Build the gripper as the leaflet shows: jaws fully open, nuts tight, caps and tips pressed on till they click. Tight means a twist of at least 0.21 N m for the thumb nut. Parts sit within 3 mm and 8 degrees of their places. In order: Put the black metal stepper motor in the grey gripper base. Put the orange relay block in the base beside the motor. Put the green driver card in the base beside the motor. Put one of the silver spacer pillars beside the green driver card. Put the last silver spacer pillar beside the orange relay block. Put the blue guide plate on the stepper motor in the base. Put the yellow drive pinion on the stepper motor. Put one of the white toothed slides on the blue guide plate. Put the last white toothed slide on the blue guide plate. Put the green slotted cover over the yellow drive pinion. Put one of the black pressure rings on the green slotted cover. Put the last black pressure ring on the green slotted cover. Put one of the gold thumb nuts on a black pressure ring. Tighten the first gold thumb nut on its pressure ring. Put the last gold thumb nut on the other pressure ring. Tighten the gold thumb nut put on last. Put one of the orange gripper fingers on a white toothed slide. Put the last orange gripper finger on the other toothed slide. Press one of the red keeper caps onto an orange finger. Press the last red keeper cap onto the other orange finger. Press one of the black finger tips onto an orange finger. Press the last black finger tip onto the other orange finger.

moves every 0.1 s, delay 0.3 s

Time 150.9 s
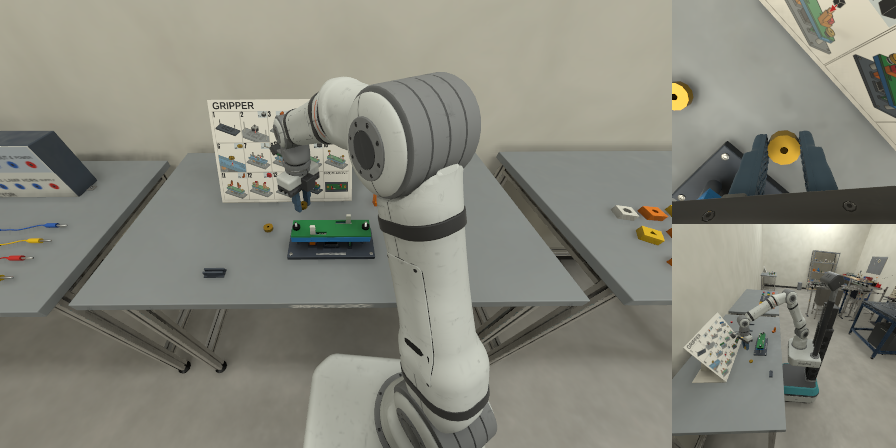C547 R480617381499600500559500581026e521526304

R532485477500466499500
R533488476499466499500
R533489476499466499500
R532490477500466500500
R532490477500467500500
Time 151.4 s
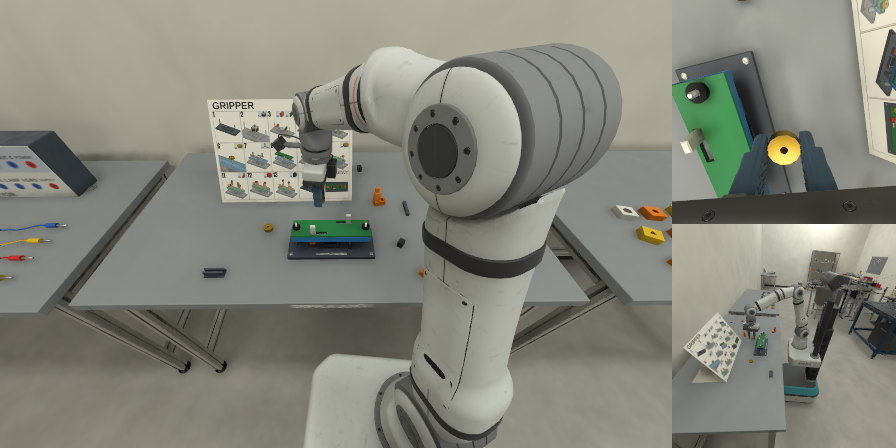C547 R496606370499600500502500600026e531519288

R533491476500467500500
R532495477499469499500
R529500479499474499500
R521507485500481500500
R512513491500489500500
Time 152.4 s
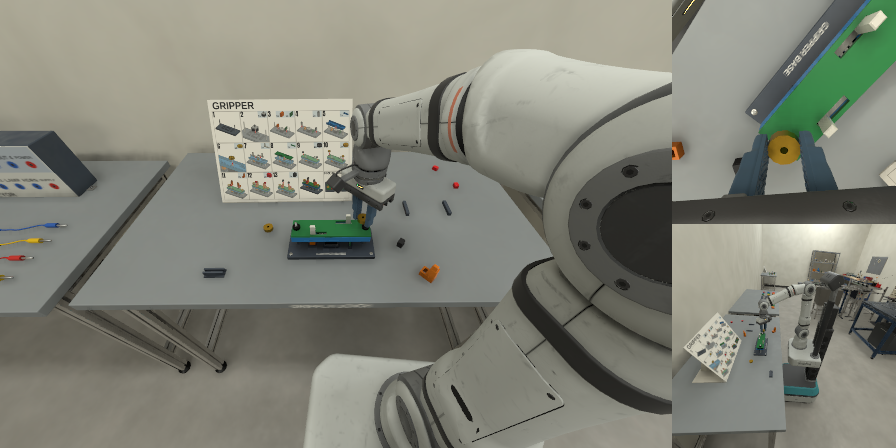C547 R519606353499600500429499571026e541515268

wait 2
R502501502
R504503504
R506504505
R505504505
R503504503500499499500
R501503502
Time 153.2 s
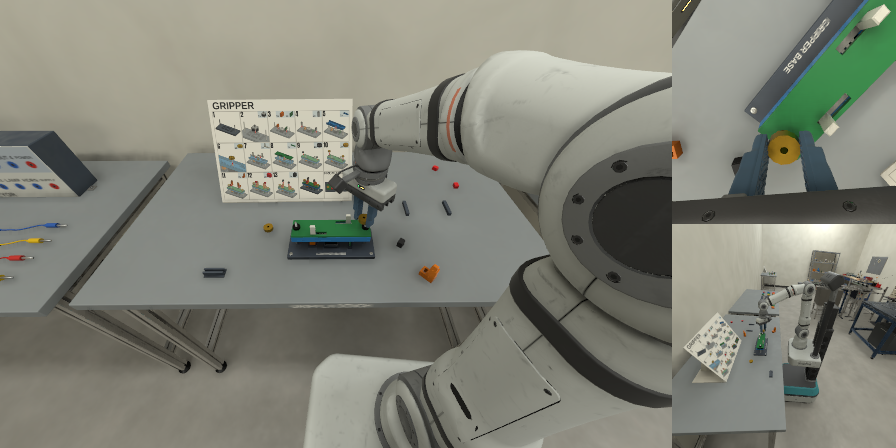C547 R520607354499600500429499571026e541515269

R500503500500500500500
R500503500
R500504500
R500504500
R500504500
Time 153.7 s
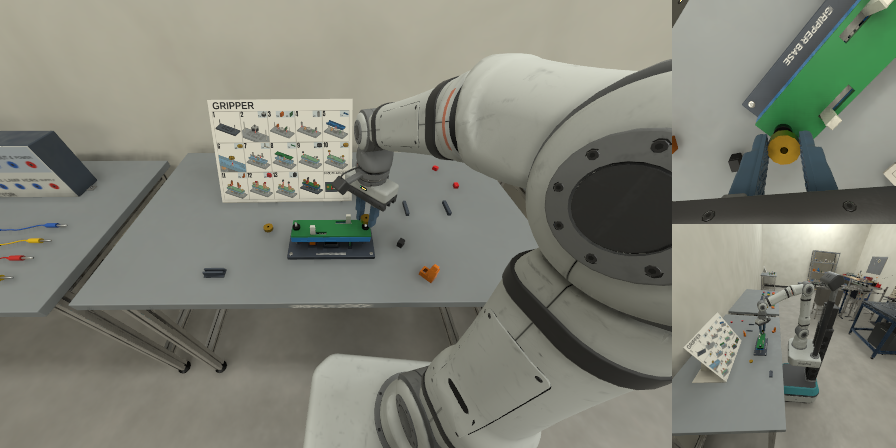C547 R522609355499600500429499571026e540515271

R500503500
R500502500
hold
hold
R500500500500523500500
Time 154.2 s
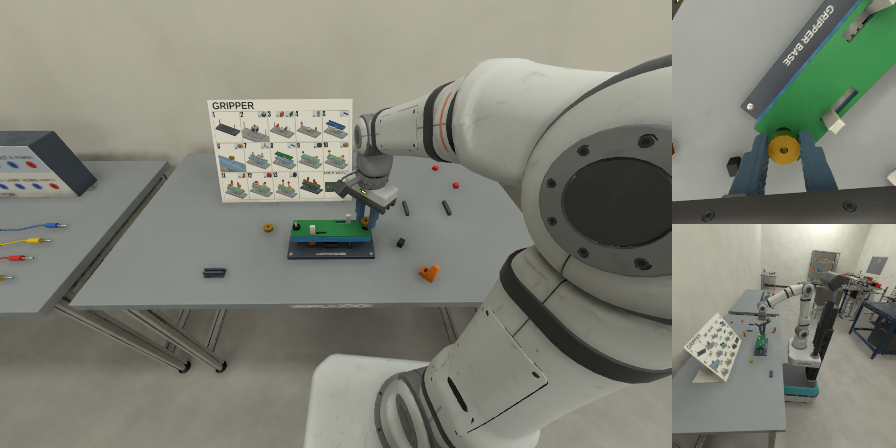C547 R522611355499600500429499571026e540515272

R500500500500547500500
R500500500500556500500
R500500500500557500500
R500500500500557500500
R500500500500557500500
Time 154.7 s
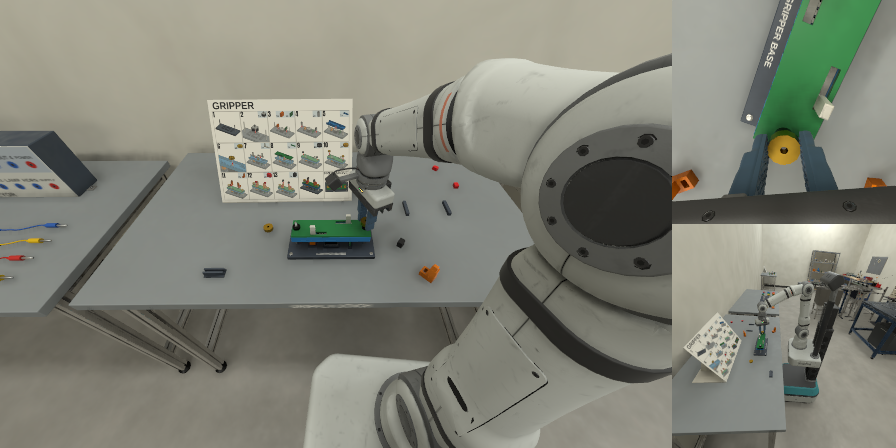C547 R522611355499600500476500597026e540515272

R501500500500557500500
R501500500500557500500
R501500500500557500500
R501500500500557500500
R501500500500557500500
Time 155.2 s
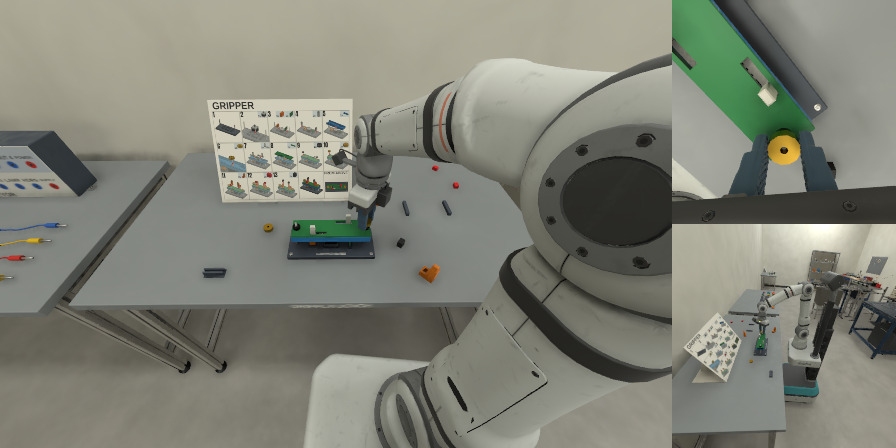C547 R522611355499600500572500569026e540515272

R501500500500557500500
R501500499500557500500
R501500499500557500500
R501500499500557500500
R501500499500557500500
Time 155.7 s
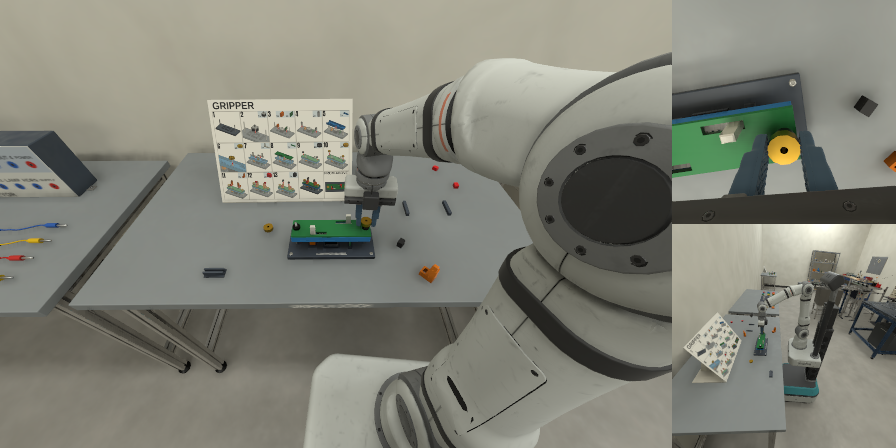C547 R522611355499600500596501472026e540515272

R501500499500557500500
R501500499500557500500
R500500499500557500500
R500500499500557500500
R500500499500557500500
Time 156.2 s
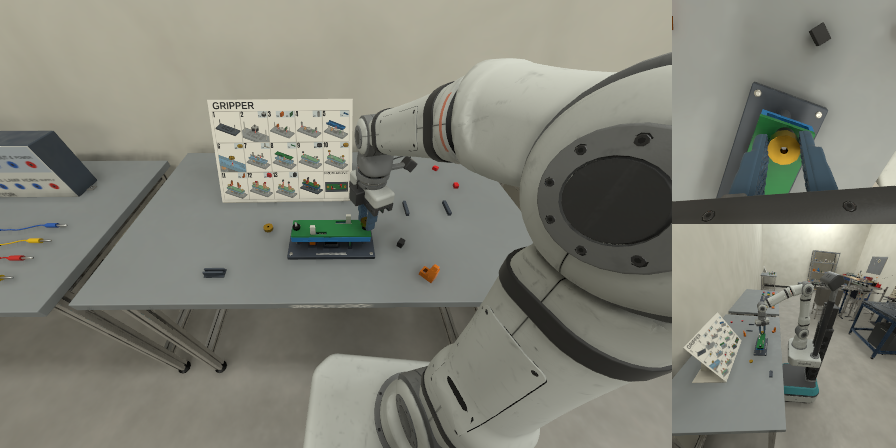C547 R522611355499600500523500403026e540515272

R500500499500557500500
R500500499500557500500
R500500499500553500510
R500500499500534500509
hold
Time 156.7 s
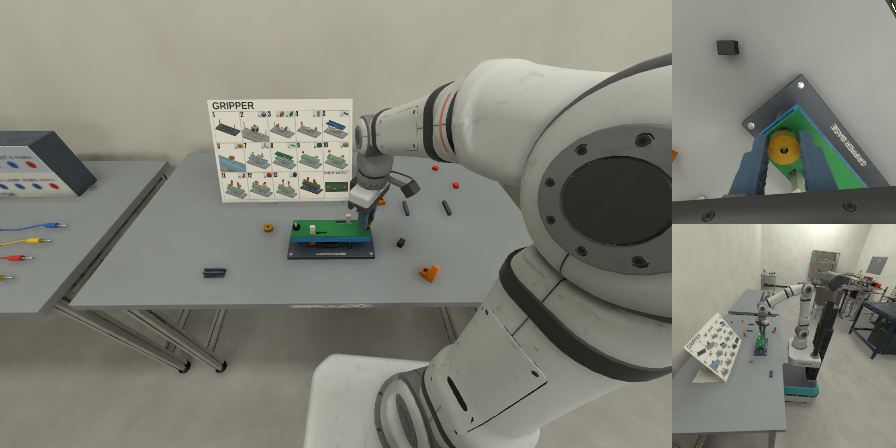C547 R522611355499600500427499432026e540515272

hold
R500499500500496500500
R500499500500475500500
R500500501500453500500
R500500501500442500500
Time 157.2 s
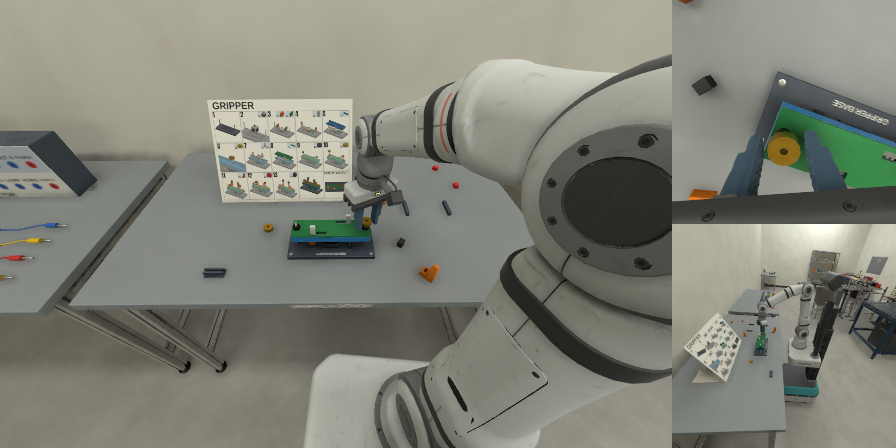C547 R522611355499600500411499455035e540515271

R500500501500440500500
R500500500500440500500
R500500500500440500500
R500500500500440500500
R501500500500440500500
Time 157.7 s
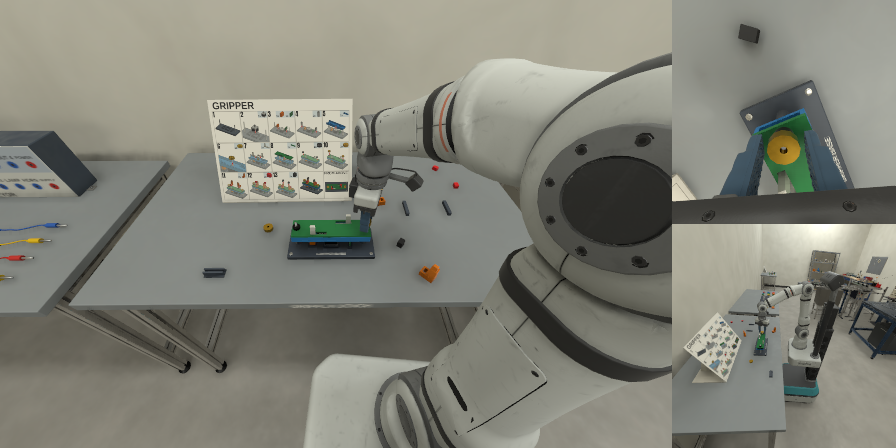C547 R522611355499600500490500401035e540515272

R500500500500440500500
R500499501500440500500
R500499500500440500500
R500500500500440500500
R499500500500440500500
